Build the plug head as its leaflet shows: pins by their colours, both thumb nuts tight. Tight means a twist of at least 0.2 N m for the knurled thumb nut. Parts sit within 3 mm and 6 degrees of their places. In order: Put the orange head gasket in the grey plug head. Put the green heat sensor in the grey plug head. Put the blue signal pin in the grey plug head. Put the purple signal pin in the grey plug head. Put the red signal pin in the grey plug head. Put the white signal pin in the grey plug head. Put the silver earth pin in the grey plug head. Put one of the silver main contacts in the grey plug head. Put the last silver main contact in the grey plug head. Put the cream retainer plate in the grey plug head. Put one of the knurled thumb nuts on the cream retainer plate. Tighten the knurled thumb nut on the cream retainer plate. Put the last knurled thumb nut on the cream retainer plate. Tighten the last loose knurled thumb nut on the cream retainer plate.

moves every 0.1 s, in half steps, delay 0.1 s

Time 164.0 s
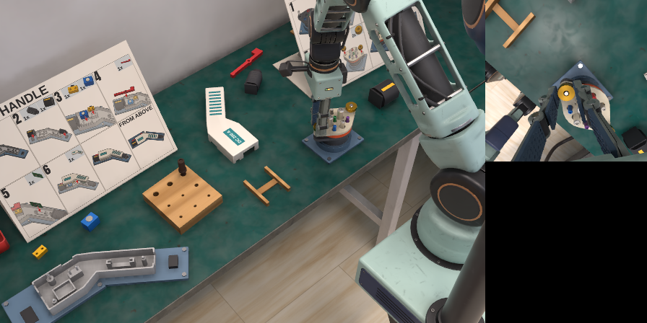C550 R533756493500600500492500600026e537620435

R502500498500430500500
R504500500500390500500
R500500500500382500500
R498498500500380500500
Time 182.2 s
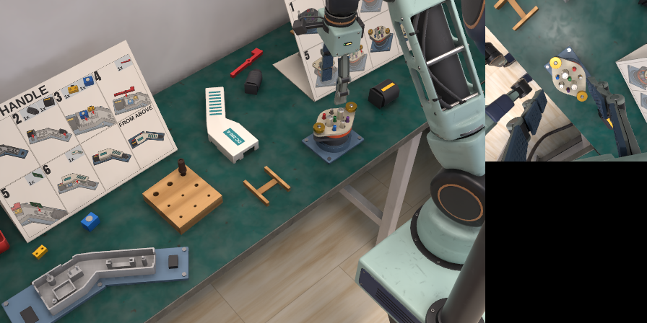C550 R540731499500600500471500596070e547610427

hold
hold
hold
hold
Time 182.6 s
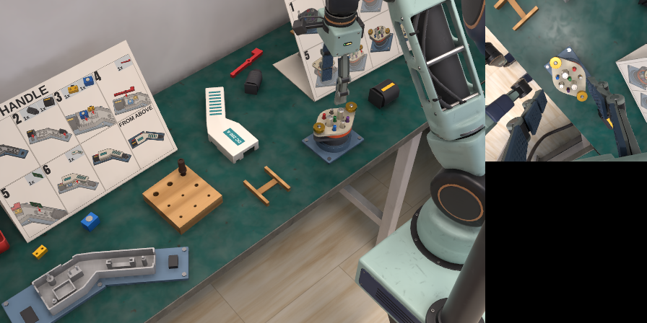C550 R540731499500600500471500596070e547610427

done
